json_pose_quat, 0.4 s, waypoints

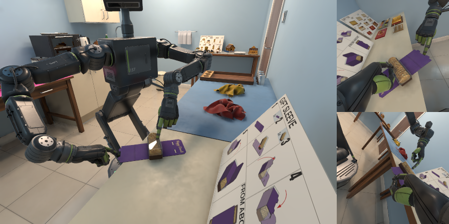R 379 -403 758, 21 25 -95, 8 96 27, 0, tips 33 78 94, 29 110 121, 5 40 64, -10 37 59, -22 37 55. L 429 -152 840, -18 -11 -98, -72 69 5, 0, tips 32 -78 94, 30 -111 121, 6 -40 64, -10 -38 59, -22 -38 55. Base. Camera 893 -571 1232, -63 63 -45, 71 70 -2
{"right": {"position": [0.379, -0.403, 0.758], "rotation": [0.101, 0.055, 0.985, 0.130], "gripper": 0.000, "thumb": [0.033, 0.078, 0.094], "index": [0.029, 0.110, 0.121], "middle": [0.005, 0.040, 0.064], "ring": [-0.010, 0.037, 0.059], "little": [-0.022, 0.037, 0.055]}, "left": {"position": [0.429, -0.152, 0.840], "rotation": [0.106, 0.394, -0.913, 0.017], "gripper": 0.000, "thumb": [0.032, -0.078, 0.094], "index": [0.030, -0.111, 0.121], "middle": [0.006, -0.040, 0.064], "ring": [-0.010, -0.038, 0.059], "little": [-0.022, -0.038, 0.055]}, "base": [0.000, 0.000, 0.000]}

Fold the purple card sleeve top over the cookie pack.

{"right": {"position": [0.380, -0.401, 0.758], "rotation": [0.105, 0.055, 0.983, 0.136], "thumb": [0.034, 0.078, 0.095], "middle": [0.005, 0.041, 0.064], "little": [-0.021, 0.037, 0.055]}, "left": {"position": [0.428, -0.152, 0.836], "rotation": [0.107, 0.394, -0.913, 0.011], "index": [0.029, -0.110, 0.121], "middle": [0.006, -0.040, 0.063]}}
